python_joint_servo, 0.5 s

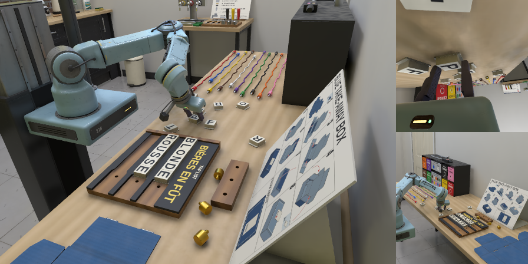R joints -55 82 -83 127 56 128 166, 479 104 23, 10 44 -89, -98 22 0, 42. Torso joints 511. Base. Camera 868 -736 473, -34 80 -49, 93 38 -4
arm.servo_j([-0.965, 1.436, -1.445, 2.218, 0.978, 2.240, 2.890])
arm.gripper.move(0.042)
torso.move(0.511)
base.move(0.000, 0.000, 0.000)

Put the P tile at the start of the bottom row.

arm.servo_j([-0.965, 1.437, -1.445, 2.218, 0.979, 2.240, 2.890])
arm.gripper.move(0.001)
